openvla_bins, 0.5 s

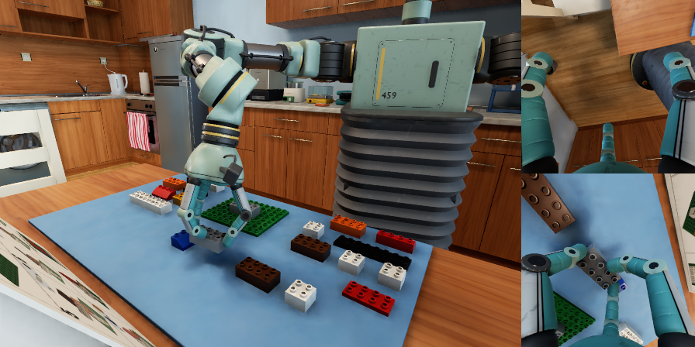R -92 100 470, -17 98 8, -98 -18 9, 41, tips 0 -39 146, 5 3 137, -30 27 146. L 526 -48 288, 0 95 31, -94 -11 32, 142, tips 0 82 147, 71 -41 147, -71 -41 147. Base. Camera 1050, 0 -95 -31

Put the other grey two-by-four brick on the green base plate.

145 99 201 129 121 126 47 129 128 128 128 127 127 127 127 128 128 128 128 128 128 128 255 128 128 128 128 128 128 128 128 128 128 128 128
